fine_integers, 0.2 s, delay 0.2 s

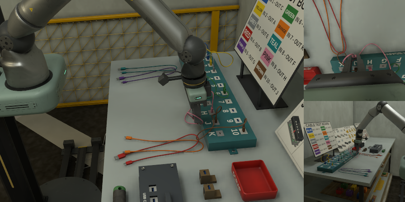R 596 -254 61, 8 0 -100, 0 100 0, 14. Camera 432 -1041 656, 3 83 -55, 100 -7 -5
59628,-25357,6115,2,30593,74,1445

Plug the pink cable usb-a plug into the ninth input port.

61018,-25335,6326,13,30541,-34,957
